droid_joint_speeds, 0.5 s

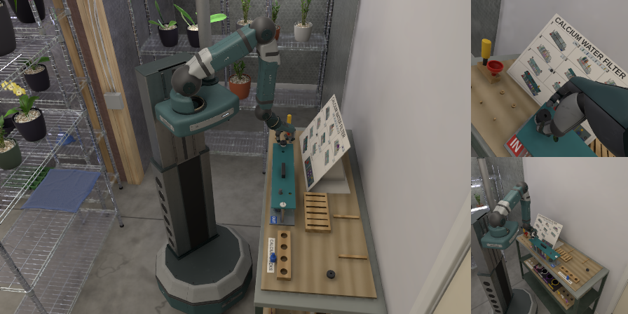R joints -69 56 129 -44 11, 195 411 142, -9 8 -99, 50 87 2, 23, tips 12 18 125, 15 70 126, 7 43 74. Torso joints 880. Base. Camera 1232 -623 1236, -63 45 -63, 60 80 -3

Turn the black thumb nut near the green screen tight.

[0.03, 0.00, 0.14, -0.14, 0.05, 0.80, 0.000, 0.000, -0.001, 0.000, 0.003, 0.000, 0.000, 0.000, 0.000, 0.000, 0.000, 0.000, 0.000]
